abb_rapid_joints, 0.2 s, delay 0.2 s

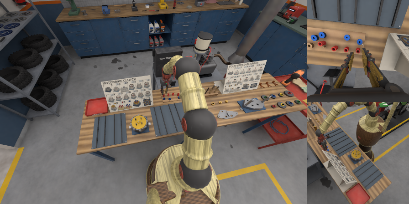R joints 6 37 29 70 0 44 -14, 711 -69 66, 0 0 -100, -13 99 0, 28. Torso joints 321. Base. Camera 51 177 926, 54 -11 -83, -20 -98 0
MoveAbsJ [5.9,37.0,28.5,69.5,0.2,44.4,-13.7], vmax, fine, tool0;
g_MoveTo 28.3;
Set_torso [321.3];
Set_base [0.0,0.0,0.0];

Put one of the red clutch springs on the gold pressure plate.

MoveAbsJ [5.8,38.6,29.1,68.9,0.2,42.8,-13.6], vmax, fine, tool0;
